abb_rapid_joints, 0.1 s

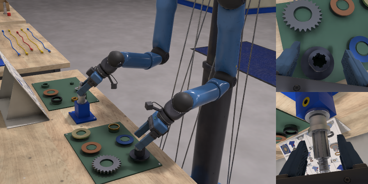R joints -18 -1 107 -34 -75 49, 543 -191 139, 61 -37 -70, 52 86 0, 55. L joints 19 -13 109 33 -67 128, 477 236 85, 62 -32 -72, -46 -89 0, 78. Torso joints 801. Base. Camera 1062 1208 782, -46 -79 -40, -87 49 3
T_ROB_R: MoveAbsJ [-18.2,-1.4,106.9,-34.3,-75.0,49.1], vmax, fine, tool0;
T_ROB_R: g_MoveTo 55.3;
T_ROB_L: MoveAbsJ [19.5,-12.9,109.3,33.4,-66.9,128.2], vmax, fine, tool0;
T_ROB_L: g_MoveTo 78.0;
Set_torso [801.4];
Set_base [0.0,0.0,0.0];

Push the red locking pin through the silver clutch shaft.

T_ROB_R: MoveAbsJ [-19.2,-2.2,108.1,-34.7,-75.8,49.7], vmax, fine, tool0;
T_ROB_L: MoveAbsJ [19.5,-13.0,109.4,33.4,-67.0,128.1], vmax, fine, tool0;
Set_base [-0.1,0.2,0.0];
